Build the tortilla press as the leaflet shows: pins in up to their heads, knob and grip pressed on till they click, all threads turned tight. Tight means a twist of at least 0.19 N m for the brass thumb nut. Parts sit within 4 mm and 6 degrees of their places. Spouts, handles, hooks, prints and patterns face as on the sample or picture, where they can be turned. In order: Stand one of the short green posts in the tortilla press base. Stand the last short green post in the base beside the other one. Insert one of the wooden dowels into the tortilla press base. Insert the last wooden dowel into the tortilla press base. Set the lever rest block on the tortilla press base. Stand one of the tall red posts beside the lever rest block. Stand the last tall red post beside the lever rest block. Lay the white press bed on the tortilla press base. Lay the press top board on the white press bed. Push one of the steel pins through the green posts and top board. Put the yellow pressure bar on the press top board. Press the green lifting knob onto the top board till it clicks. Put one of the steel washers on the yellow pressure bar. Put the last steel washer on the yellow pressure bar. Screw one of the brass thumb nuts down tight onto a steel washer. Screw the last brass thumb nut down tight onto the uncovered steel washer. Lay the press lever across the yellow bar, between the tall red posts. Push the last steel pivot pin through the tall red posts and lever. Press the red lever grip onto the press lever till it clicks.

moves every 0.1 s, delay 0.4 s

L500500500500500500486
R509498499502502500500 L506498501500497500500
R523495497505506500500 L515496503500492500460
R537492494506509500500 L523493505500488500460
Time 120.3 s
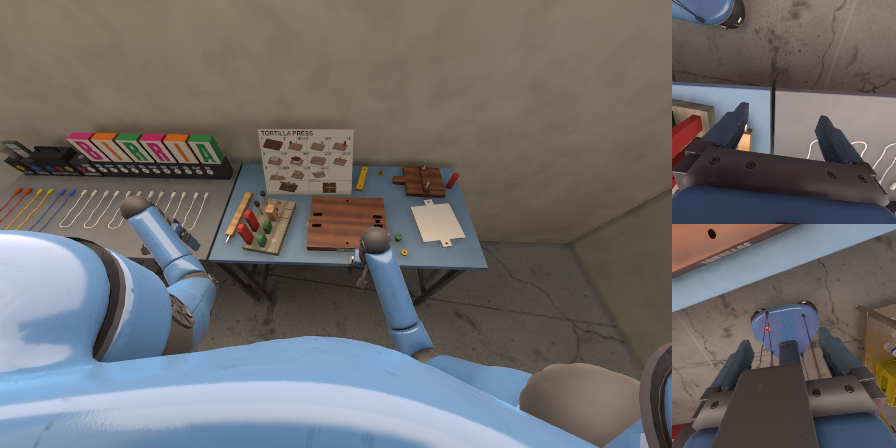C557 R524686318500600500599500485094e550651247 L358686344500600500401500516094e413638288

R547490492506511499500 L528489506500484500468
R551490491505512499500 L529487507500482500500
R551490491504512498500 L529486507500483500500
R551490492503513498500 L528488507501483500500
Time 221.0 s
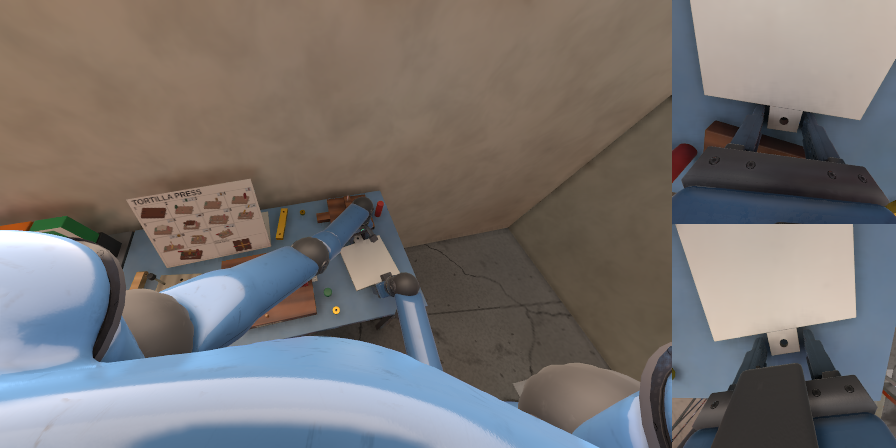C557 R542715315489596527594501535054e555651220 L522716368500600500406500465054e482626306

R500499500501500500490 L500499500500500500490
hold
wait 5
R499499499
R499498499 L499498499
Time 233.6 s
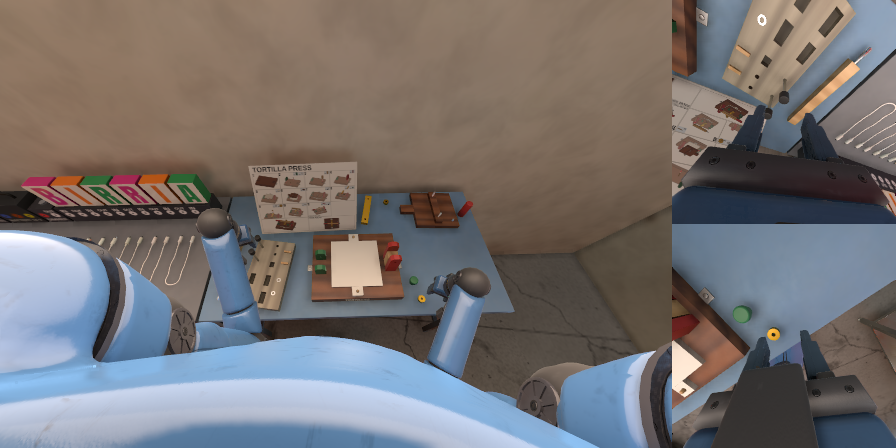C557 R586696303503599515590504457045e548651224 L420670335493597522406500467052e447652256

hold
R500500500 L499500501
hold
hold
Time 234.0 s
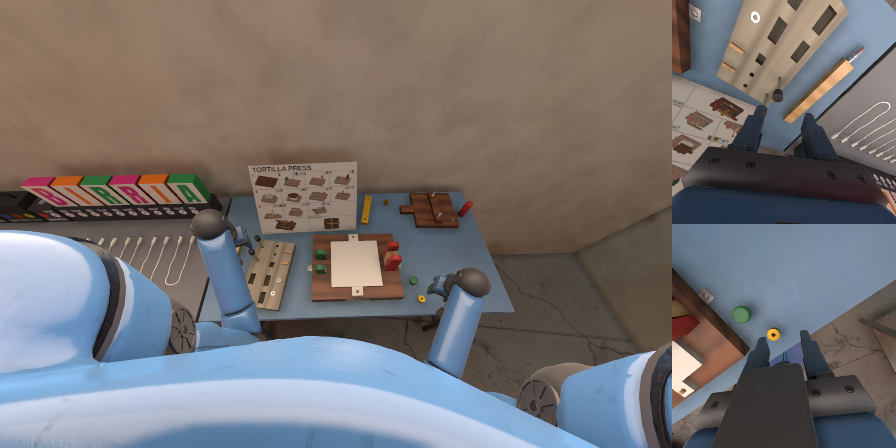C557 R586696303503599515590504457045e548651224 L418670334492597522406499466052e446652256

hold
R500500500 B500499502
B499495509
B498488519
B498481529
B498475538
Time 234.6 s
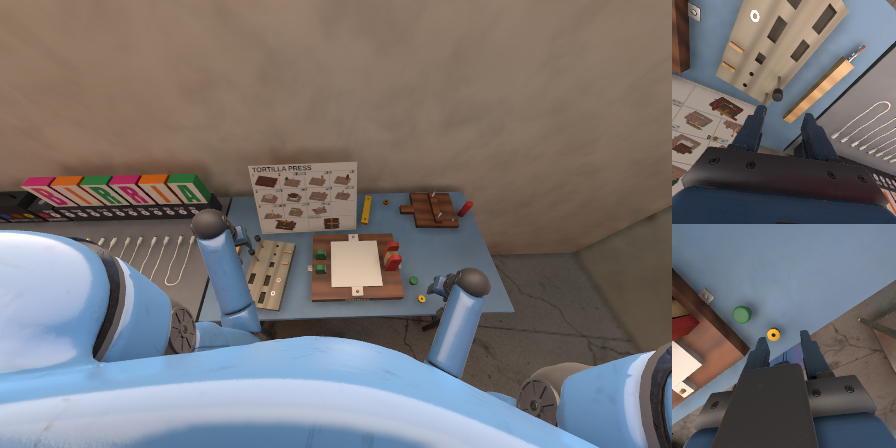C557 R586696303503599515590504457045e548651224 L418670335491597522406499466052e446652256

B497470547
B497466555
L501500500 B497461562
B497458567
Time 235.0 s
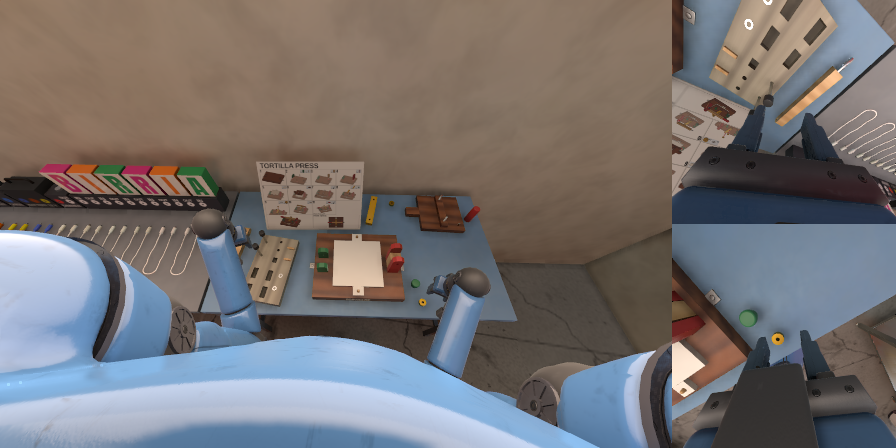C557 R587696303503599515590503457045e548651224 L419670335492597522406500466052e447652257

B496455572
B497453576
B497451578
B497451578
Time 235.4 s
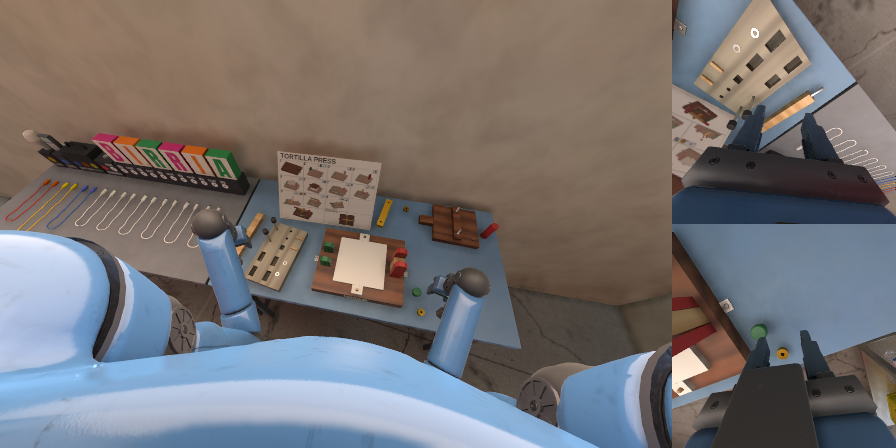C557 R586696303503599515590503457045e546651224 L418670335492597522406500466052e445652258

B496452576
B497454574
B497456571
B497459566
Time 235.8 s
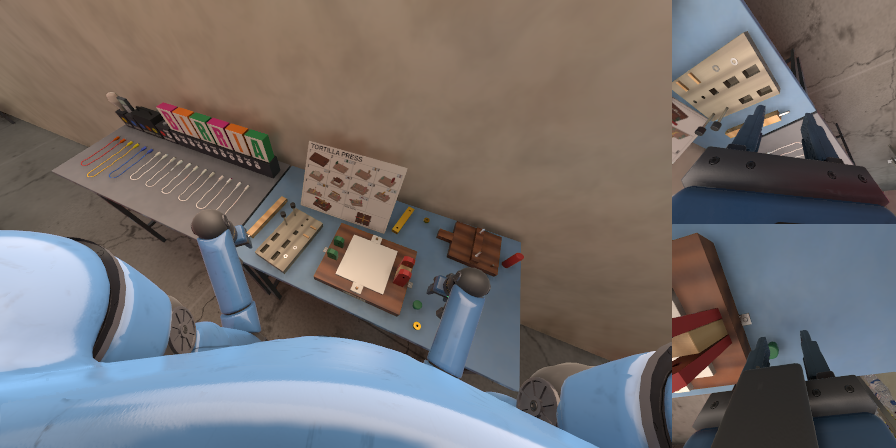C557 R586696303503599515590504457045e545651224 L418670335492597522406500466052e445652259

B497463559
B497468552
B497473544
B497479535
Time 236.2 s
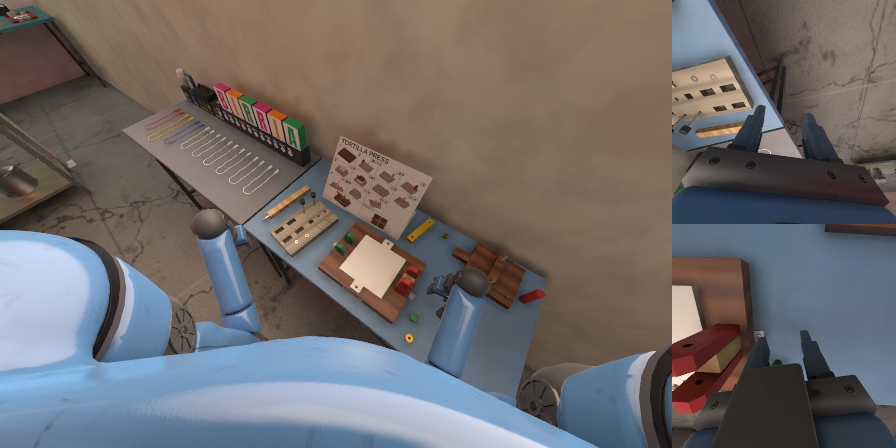C557 R586696303503599515590504457045e546651224 L418670335491597522406500466052e445652258

B498484526
B499491515
B500497506
hold
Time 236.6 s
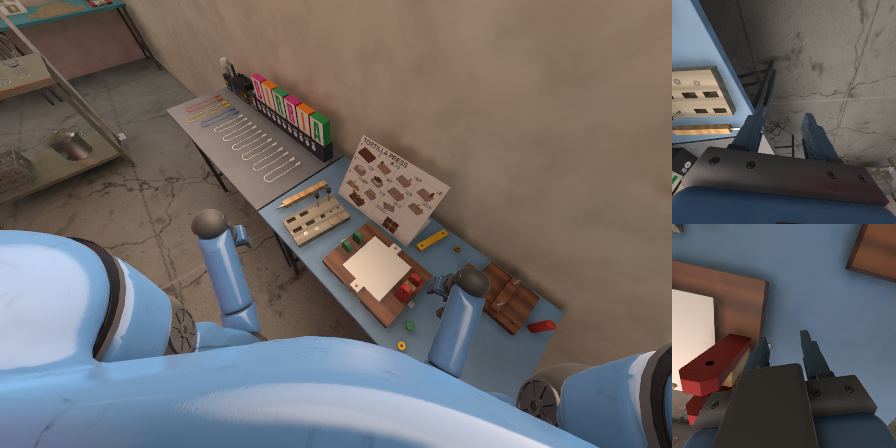C557 R586696303503599515590504457045e546651224 L418670335491597522406499466052e445652257

hold
hold
hold
hold
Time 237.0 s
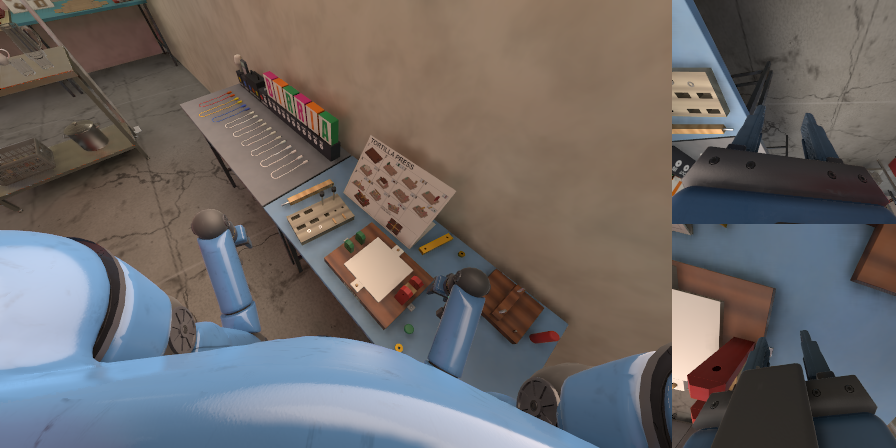C557 R586696303503599515590504457045e547651224 L418670335491597522406499466052e446652256

R515499498499503501500
R530498497498506501500
R541496497498508501500
R548494496497509501500
